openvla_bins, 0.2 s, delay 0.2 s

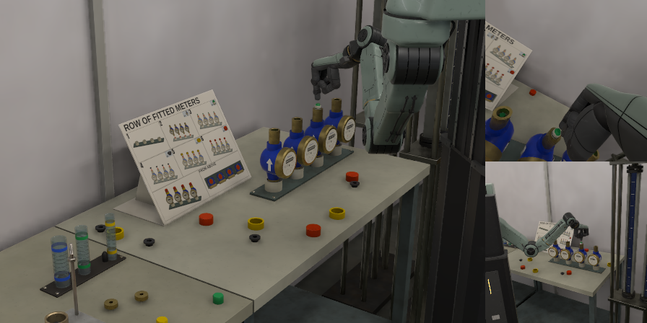R 241 -208 2444, -18 87 45, -69 -44 58, 0, tips 27 53 97, 23 58 149, 8 52 90, -13 48 80. Base. Camera 941, 0 -93 -37

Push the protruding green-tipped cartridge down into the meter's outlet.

128 127 128 131 127 133 0 128 128 128 128 128 128 128 128 128 128 128 128 128 128 128
